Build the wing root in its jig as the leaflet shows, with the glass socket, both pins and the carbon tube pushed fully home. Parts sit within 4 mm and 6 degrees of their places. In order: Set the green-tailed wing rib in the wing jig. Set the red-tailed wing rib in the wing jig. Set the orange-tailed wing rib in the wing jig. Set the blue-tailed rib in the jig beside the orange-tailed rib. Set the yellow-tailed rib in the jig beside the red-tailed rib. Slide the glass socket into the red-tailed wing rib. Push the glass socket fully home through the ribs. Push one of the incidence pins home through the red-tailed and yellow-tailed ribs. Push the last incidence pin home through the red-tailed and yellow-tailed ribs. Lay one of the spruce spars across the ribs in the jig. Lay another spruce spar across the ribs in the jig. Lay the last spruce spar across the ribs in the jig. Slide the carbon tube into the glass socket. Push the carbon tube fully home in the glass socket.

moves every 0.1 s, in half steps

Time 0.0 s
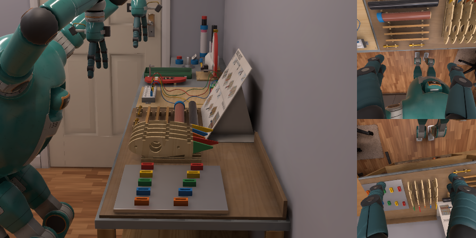C517 R432587659499600500510500600126t500425646i512574647m488574647e407545590 L461575730501600500489500401126t500575645i512426647m488426647e435538796

hold
B501499500
B502495501
B503490502
B505485504
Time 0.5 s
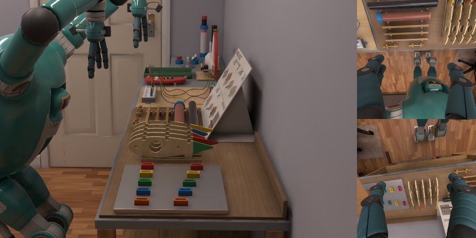C517 R433587657499600500510501600126t500425646i512574647m488574647e408545588 L462575729501600499490499401126t500575645i512426647m488426647e435538794

B507480505
B509476505
B511472506
B512469507
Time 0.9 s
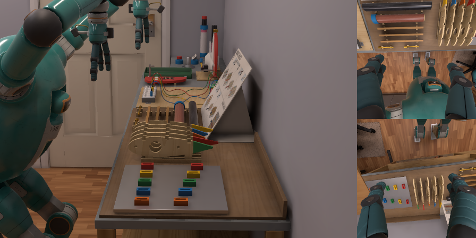C517 R436587650499600500508500600126t500425646i512574647m488574647e412545578 L463575721501600499491499400126t500575645i512426647m488426647e436538785

B512467508
B513466508
B513464508
B513463508
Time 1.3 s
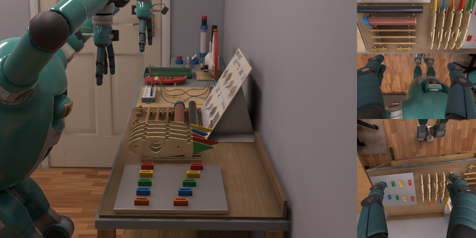C517 R441587636499600500506500600126t500425646i512574647m488574647e420545564 L467575708501600499493500400126t500575645i512426647m488426647e439538771

B514463509
B514465509
B513467508
B512469507
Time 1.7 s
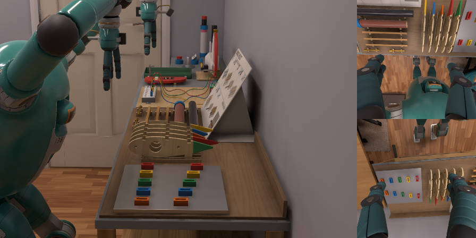C517 R448587621499600500503500600126t500425646i512574647m488574647e428545550 L472575693501600500496500400126t500575645i512426647m488426647e441538757

B510471506
B509475505
B508479505
B506483504
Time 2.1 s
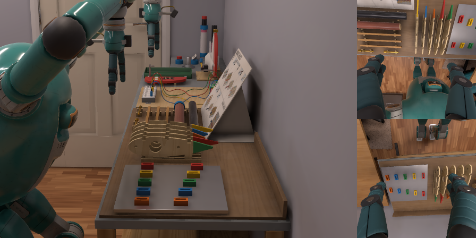C517 R452587611499600500501500600126t500425646i512574647m488574647e433545540 L475575684501600500498500400126t500575645i512426647m488426647e444538747

B504488503
B502493502
hold
hold
